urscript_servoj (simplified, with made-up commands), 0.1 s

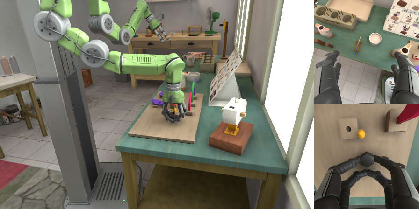R joints -5 -28 68 45 34 -102 51, 437 -158 31, 0 3 -100, 97 -25 -1, 23, tips 18 -18 146, 18 21 146, -18 5 140, -18 -4 141. L joints 62 -7 55 80 81 -135 95, 409 551 300, 57 2 -82, 4 -100 0, 126, tips 18 74 147, 18 -74 147, -18 -74 147, -18 74 147. Torso joints 793. Base. Camera 399 -1003 490, -4 91 -41, 100 2 -4
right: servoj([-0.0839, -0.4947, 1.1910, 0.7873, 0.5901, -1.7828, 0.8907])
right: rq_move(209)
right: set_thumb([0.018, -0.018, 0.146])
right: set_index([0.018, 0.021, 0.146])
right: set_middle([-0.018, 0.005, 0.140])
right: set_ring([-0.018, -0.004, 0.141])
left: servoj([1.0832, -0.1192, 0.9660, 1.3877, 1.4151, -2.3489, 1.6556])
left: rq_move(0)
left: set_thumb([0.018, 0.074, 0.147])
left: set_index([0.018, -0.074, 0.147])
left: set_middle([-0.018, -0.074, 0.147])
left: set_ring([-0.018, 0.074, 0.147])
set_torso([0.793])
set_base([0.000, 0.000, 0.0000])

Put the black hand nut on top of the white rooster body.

right: servoj([-0.0772, -0.5070, 1.2292, 0.7933, 0.6103, -1.8275, 0.9016])
right: rq_move(238)
right: set_thumb([0.018, 0.017, 0.126])
right: set_index([0.018, -0.028, 0.115])
right: set_middle([-0.018, -0.025, 0.120])
right: set_ring([-0.018, 0.026, 0.120])
set_base([0.000, 0.000, -0.0002])
